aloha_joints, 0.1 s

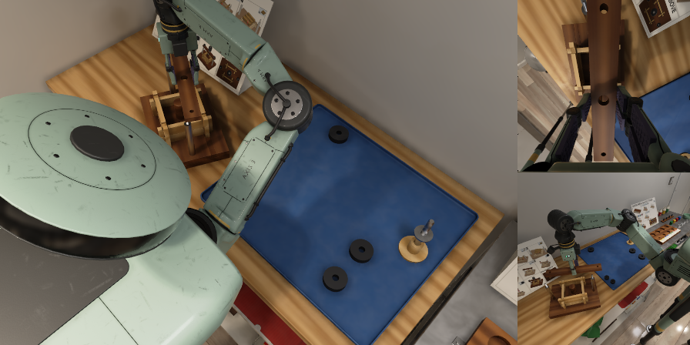R joints 0 118 -76 88 -62 104 36, 542 380 242, 0 -1 -100, 86 -52 1, 39. Torso joints 611. Base. Camera 54 -348 1046, 42 39 -82, 70 -71 2
[0.000, 2.064, -1.321, 1.531, -1.075, 1.817, 0.628, 0.33, 0.611, 0.000, 0.000, 0.000]

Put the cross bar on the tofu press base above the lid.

[-0.090, 2.044, -1.365, 1.474, -1.117, 1.799, 0.568, 0.21, 0.611, 0.000, 0.000, 0.000]
